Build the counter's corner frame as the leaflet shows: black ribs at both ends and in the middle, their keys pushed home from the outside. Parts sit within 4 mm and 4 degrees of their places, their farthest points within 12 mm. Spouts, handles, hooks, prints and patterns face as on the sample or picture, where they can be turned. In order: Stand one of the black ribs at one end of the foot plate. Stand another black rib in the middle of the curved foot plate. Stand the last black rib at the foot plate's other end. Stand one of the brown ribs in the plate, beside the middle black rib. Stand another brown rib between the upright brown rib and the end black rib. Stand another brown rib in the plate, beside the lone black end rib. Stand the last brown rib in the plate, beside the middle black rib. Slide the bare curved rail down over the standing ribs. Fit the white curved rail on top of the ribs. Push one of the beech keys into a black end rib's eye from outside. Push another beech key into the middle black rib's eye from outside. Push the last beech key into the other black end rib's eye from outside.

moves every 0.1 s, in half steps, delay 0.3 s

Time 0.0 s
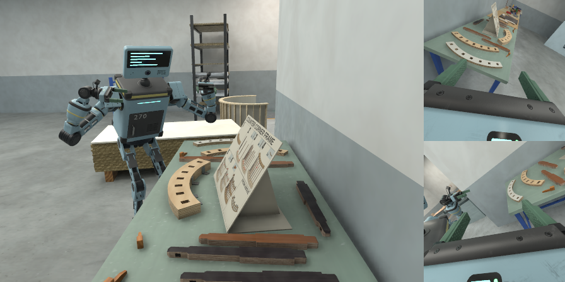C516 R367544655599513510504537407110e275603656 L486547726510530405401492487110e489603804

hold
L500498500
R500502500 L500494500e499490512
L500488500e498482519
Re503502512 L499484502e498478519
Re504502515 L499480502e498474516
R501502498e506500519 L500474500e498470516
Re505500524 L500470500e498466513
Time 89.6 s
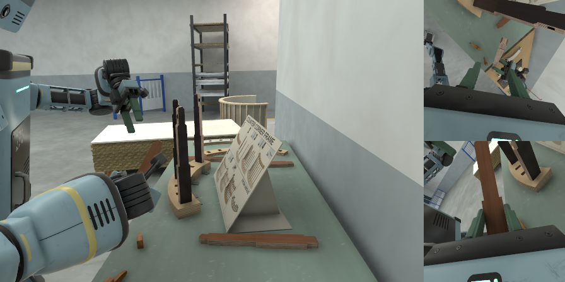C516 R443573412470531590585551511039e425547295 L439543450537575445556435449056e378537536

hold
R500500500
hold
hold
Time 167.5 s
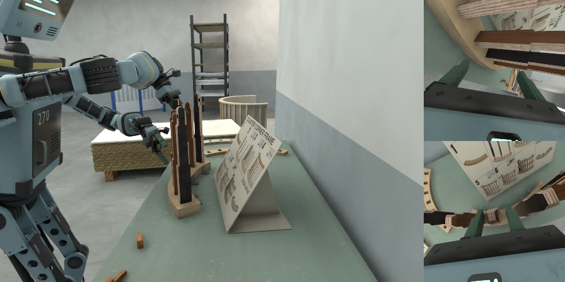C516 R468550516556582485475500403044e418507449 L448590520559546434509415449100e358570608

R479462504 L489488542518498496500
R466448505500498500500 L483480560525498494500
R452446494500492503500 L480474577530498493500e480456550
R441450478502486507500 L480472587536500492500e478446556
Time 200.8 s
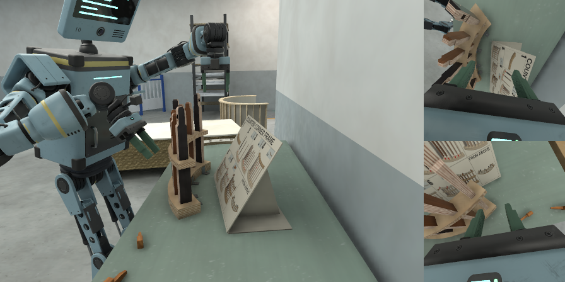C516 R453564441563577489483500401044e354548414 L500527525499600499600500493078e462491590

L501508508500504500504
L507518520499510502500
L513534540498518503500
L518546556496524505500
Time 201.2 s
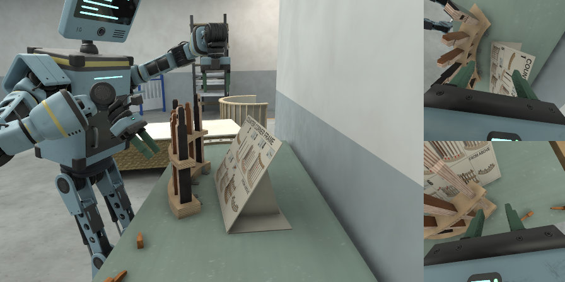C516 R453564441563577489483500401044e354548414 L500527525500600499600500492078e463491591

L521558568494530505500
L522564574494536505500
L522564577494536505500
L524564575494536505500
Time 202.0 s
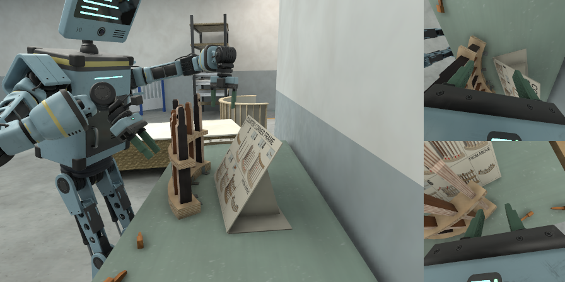C516 R453564442563577489483500401044e354548414 L508549552492599493587504451082e469506619

L507538598504532505500
L503534600505530506500
L503532600505530506500
L506534599505530506500
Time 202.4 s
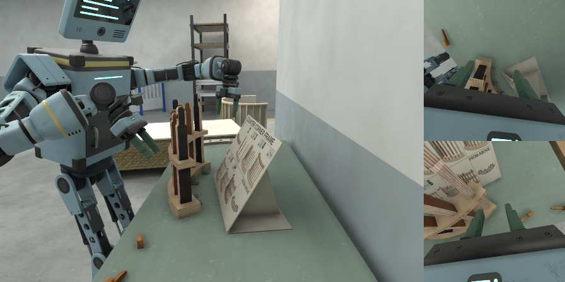C516 R453564442563577489483500401044e354548414 L511560571487599495572506431082e467512633

L504534601505530506500
L506534599504530505500
L510540597500530503500
L512544594498530499500
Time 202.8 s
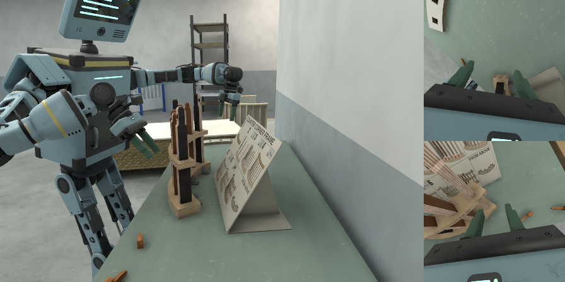C516 R453564441563577489483500401044e354548414 L512568594482598502554512417082e463515644

L517548590495528494500
L520550590492528491500e475512544
L523552590492528491500e473510540
L522552587493528490500
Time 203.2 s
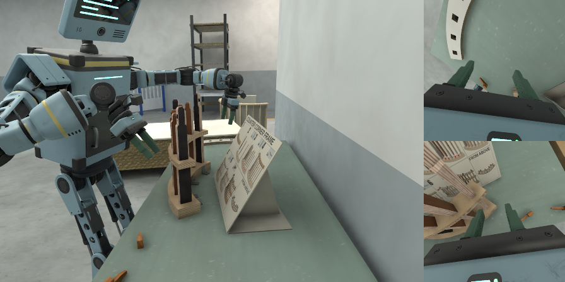C516 R453564441563577489483500401044e354548414 L514577615482598506534512407082e458519654

L521554588494528488500
L522552587494528488500
L522548581494526491500
L517542570496522492500
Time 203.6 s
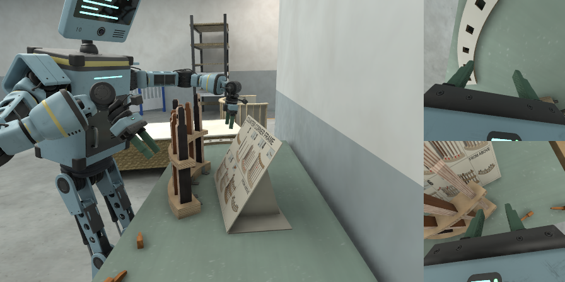C516 R453564442563577489483500401044e354548415 L518587632490599503516505401082e454521660

L513530550498516493500
L507518530499510494500
L503508512
L502502504
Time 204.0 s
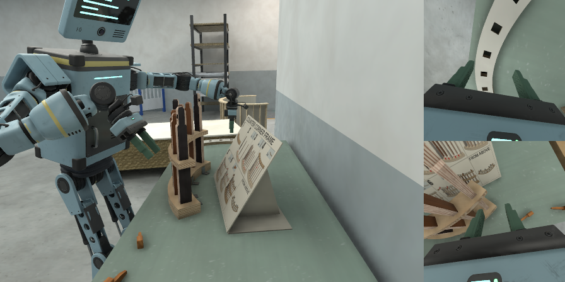C516 R453564442563577489483500401044e354548415 L523599651498600500496500400082e450526664

hold
hold
L498508499
L498518499
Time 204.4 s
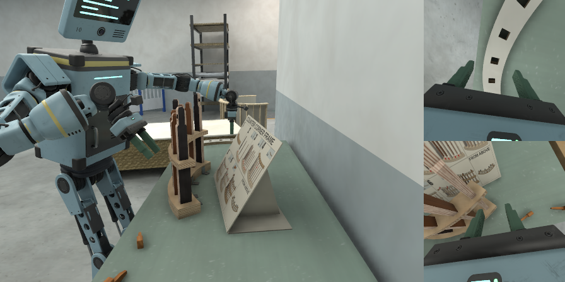C516 R453564441563577489483500401044e354548415 L524600654500600500493500400082e450527664

L497534500
L497544500
L497544498
L500540497
L500536500
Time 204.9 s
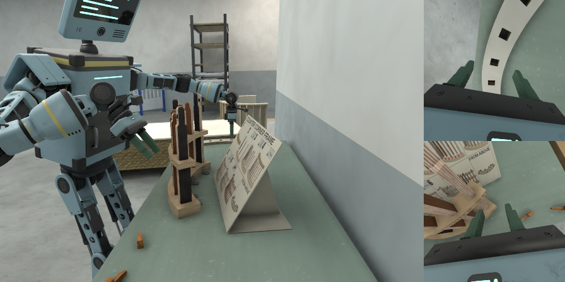C516 R453564441563577489483500401044e354548415 L523606654500600500493500400082e450529663

L500530500
L500520500
L500512500
L499506502
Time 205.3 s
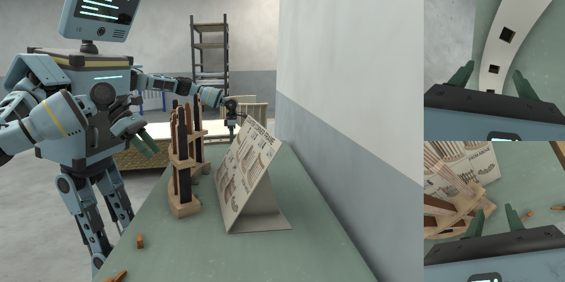C516 R453564441563577489483500401044e354548415 L523614654500600500493500400082e452533661

hold
L500502500
L500502500500500500460
L500502500500500500460
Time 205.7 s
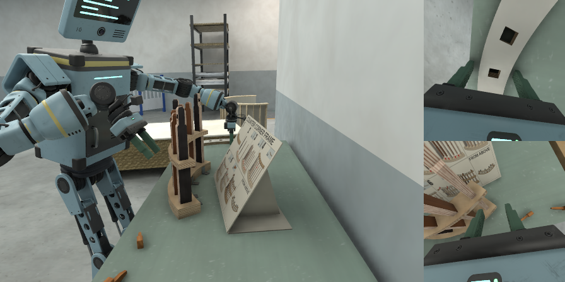C516 R453564441563577489483500401044e354548415 L523617654500600500493500400082e452534660

L499502502500500500460
L500500503500500500460
L499500502500500500490
L499500502500500500490
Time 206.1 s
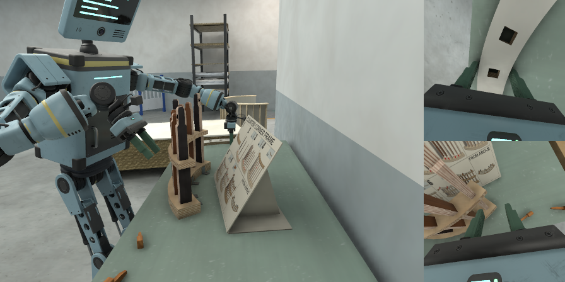C516 R453564441563577489483500401044e354548415 L523617654500600500493500400056e452534660

L500500500500500500490
L500494500
L500486500
L502472501
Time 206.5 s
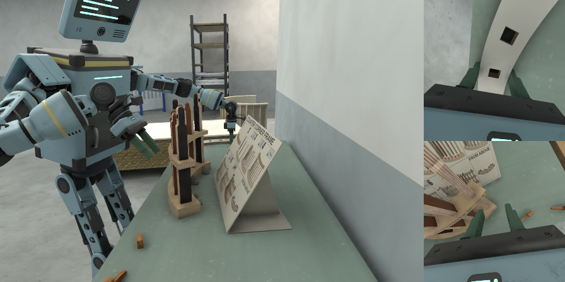C516 R453564442563577489483500401044e354548415 L523617654500600500493500400056e452534660

L501462498
L501456498
L500460500
L500470500
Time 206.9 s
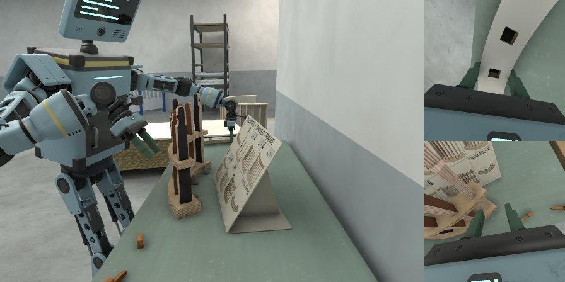C516 R453564442563577489483500401044e354548415 L523612654500600500493500400056e451532662

L501480498
hold
L500496500
hold
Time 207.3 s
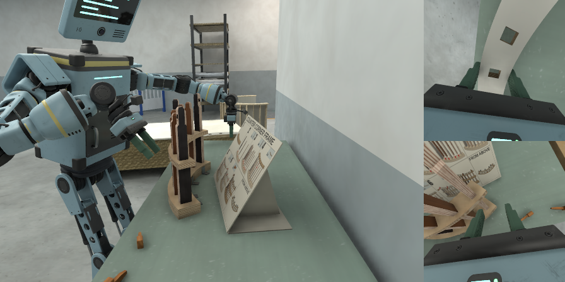C516 R453564442563577489483500401044e354548415 L523605654500600500493500400056e450529664

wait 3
B499498500
B495494500
B490487500
B486481500
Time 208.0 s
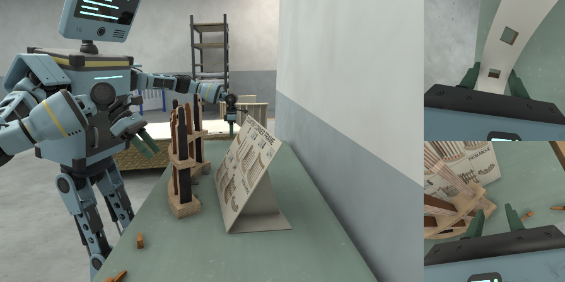C516 R453564442563577489483500401044e354548415 L523605654500600500493500400056e450529664

B482475500
B478471500
B476468500
B475466500
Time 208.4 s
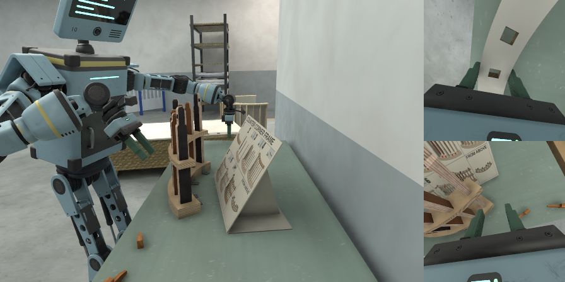C516 R448564438563577489483500401044e348548411 L518605651500600500493500400056e445529660

B475466500
B476468500
B478471500
B481475500
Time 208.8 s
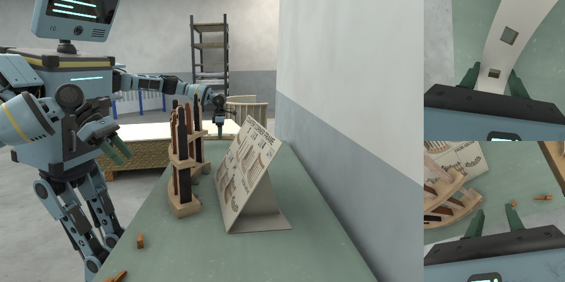C516 R432564427563577489483500401044e330548399 L501605640500600500493500400056e426529648

B485480500
B490487500
B495493500
hold
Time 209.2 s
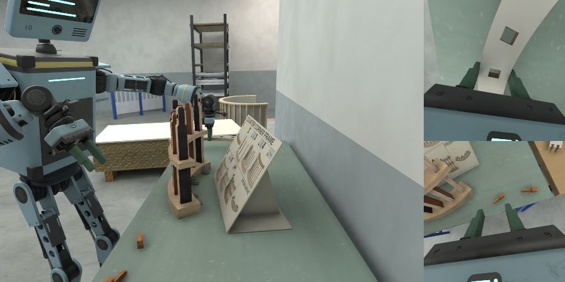C516 R418564418563577489483500401044e318548391 L488605631500600500493500400056e414529640

hold
hold
hold
hold
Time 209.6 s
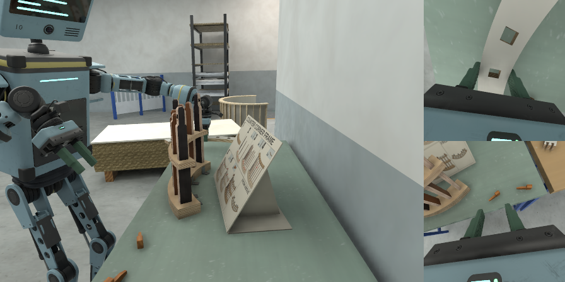C516 R416564416563577489483500401044e316548390 L485605629500600500493500400056e412529639

L498486493
L495472486499498502500
L490448477499496502500
L485428466497494500500
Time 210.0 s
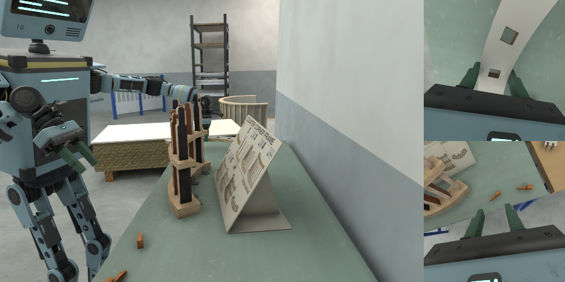C516 R416564417563577489483500401044e316548390 L486605629500600500493500400056e412528639

L482414457497494500500
L480406453496492502500
L482402451496492502500
R502500501 L482402451498492503500
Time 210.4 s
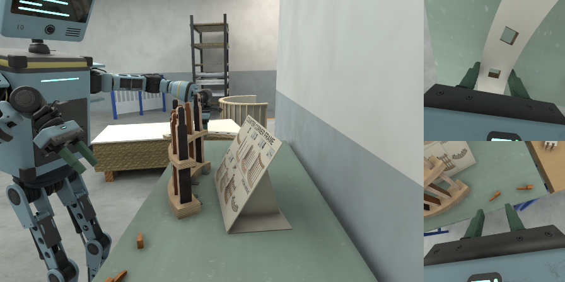C516 R416564417563577489483500401044e316548390 L484594624499600499496499400056e411525642

R503494510500498500500 L481404448498492503500
R506488522500496497540 L481408448497492500500
R513476542499492494540 L479412442497486500500
R520466560498490493540 L478420433499480502500e512470484
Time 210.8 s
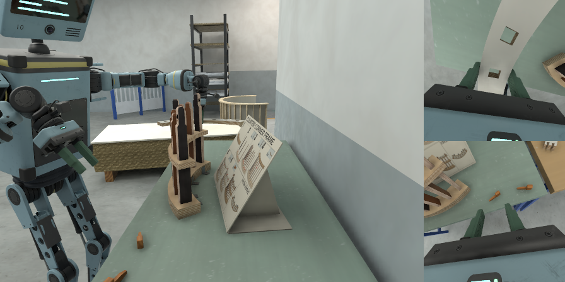C516 R416564417563577489483500401044e317548390 L479571612498600497503497400056e409518644

R526458572497488490535 L475430424499474502500
R529456582498486489500 L472436417499470502500
R528452586497486488500 L470440413499466502500
R528450586496486489500 L472440411497464500500
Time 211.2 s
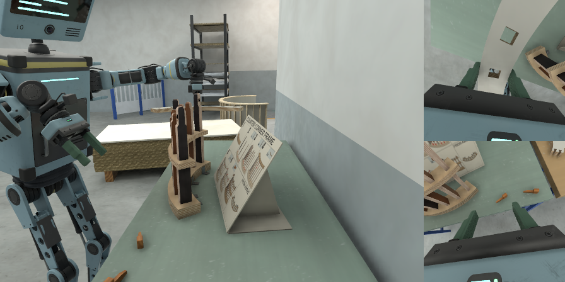C516 R420558428567574493490499401087e327550393 L474552599498600496516496401056e412512641

R529450584496486489500 L472440411497464500500
R528452586497486488500 L472442411499464502500
R528454586497486488500 L472442411499464502500e524464451
R529452584497486488500 L472440411498464499500e522458447
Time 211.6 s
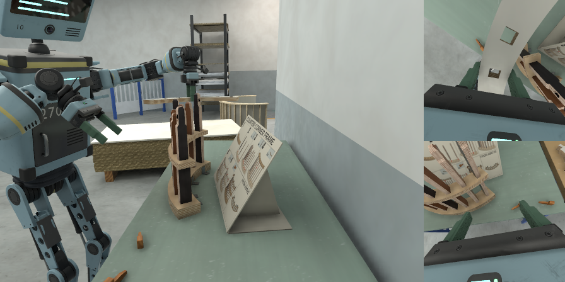C516 R426547446574568498500497400100e344550399 L468539579498600494542495409056e417507633

R528450586497486488500 L472440411498466499500e516450445
R526450585497486488500 L472440411499466502500e510442440
R526452585497488488500 L473444412499464502500e509446434
R528454583496488489500 L477450410499464502500
